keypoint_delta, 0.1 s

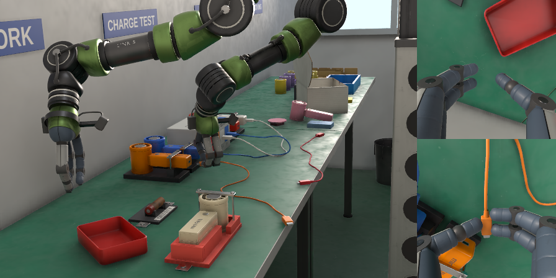R -23 421 1402, -2 100 4, 38 4 -92, 9, tips 0 -13 128, 12 13 130, -12 12 130. L -291 346 1086, 1 100 0, -1 0 -100, 24, tips 0 21 146, 12 -20 146, -12 -21 147. Base. Camera 1263, -1 24 97, 100 5 0

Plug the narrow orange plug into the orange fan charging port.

R506478498505500492498499508t500504498i500495497m500496498 L500500500500501495500501504t500499500i500500501m500500500 B500500500
